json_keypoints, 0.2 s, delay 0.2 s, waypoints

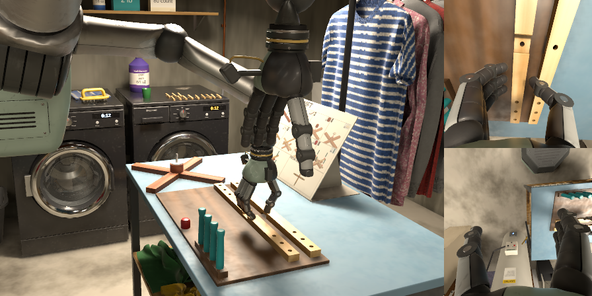R 415 -338 379, 0 0 -100, 0 100 0, 126, tips 0 -75 145, 23 74 147, 0 74 147, -23 74 147. L 610 103 64, 0 1 -100, 100 0 0, 36, tips 0 28 145, 23 -26 146, 0 -26 147, -23 -26 147. Base. Camera 82 -922 580, 36 89 -29, 93 -37 2
{"right": {"points": [415.1, -338.0, 498.5, 414.9, -410.8, 378.4, 414.9, -264.7, 378.6], "thumb": [0.0, -75.3, 145.1], "index": [23.0, 73.6, 146.7], "middle": [0.0, 73.6, 146.7], "ring": [-23.0, 73.6, 146.7]}, "left": {"points": [610.5, 101.2, 183.8, 638.3, 102.7, 63.7, 582.4, 102.6, 63.8], "thumb": [0.0, 27.7, 145.0], "index": [23.0, -25.8, 146.4], "middle": [0.0, -25.9, 146.7], "ring": [-23.0, -26.1, 146.7]}, "base": [0.0, 0.0, 0.000]}

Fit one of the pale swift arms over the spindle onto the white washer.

{"right": {"points": [415.0, -338.1, 498.4, 414.9, -411.1, 378.3, 415.0, -265.0, 378.4]}, "left": {"points": [613.2, 105.4, 155.5, 640.6, 106.8, 35.3, 584.7, 106.3, 35.6], "thumb": [0.0, 28.5, 145.3], "index": [23.0, -26.1, 146.5], "middle": [0.0, -26.3, 146.8], "ring": [-23.0, -26.3, 146.9]}, "base": [-0.1, -0.5, -0.001]}
